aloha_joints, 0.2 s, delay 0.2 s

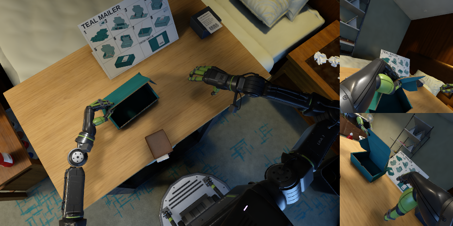R joints 50 80 -47 122 69 -39 21, 484 -271 197, 34 17 -93, 83 41 38, 96, tips 15 -12 123, 21 104 125, 4 106 125, -12 107 122, -29 104 102. L joints 61 45 -62 86 138 -19 -6, 604 78 241, 4 -95 -31, -93 7 -36, 0, tips 16 -38 124, 18 -50 125, 4 -53 124, -12 -55 122, -25 -55 110. Torso joints 361. Base. Camera 225 81 1125, 25 -18 -95, -58 -81 1
[1.071, 0.777, -1.081, 1.497, 2.414, -0.340, -0.113, 0.00, 0.016, -0.038, 0.124, 0.018, -0.050, 0.125, 0.004, -0.053, 0.124, -0.012, -0.055, 0.122, -0.025, -0.055, 0.110, 0.876, 1.404, -0.816, 2.136, 1.207, -0.687, 0.368, 1.00, 0.015, -0.012, 0.123, 0.021, 0.104, 0.125, 0.004, 0.106, 0.125, -0.012, 0.107, 0.122, -0.029, 0.104, 0.102, 0.361, 0.000, 0.000, 0.000]

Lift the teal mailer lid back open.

[1.062, 0.772, -1.095, 1.498, 2.413, -0.339, -0.106, 0.00, 0.018, -0.066, 0.111, 0.020, -0.035, 0.117, 0.005, -0.048, 0.122, -0.012, -0.051, 0.120, -0.027, -0.050, 0.109, 0.877, 1.403, -0.816, 2.134, 1.209, -0.687, 0.366, 1.00, 0.015, -0.013, 0.123, 0.021, 0.106, 0.124, 0.004, 0.106, 0.125, -0.012, 0.107, 0.122, -0.029, 0.104, 0.102, 0.360, 0.000, 0.000, 0.000]
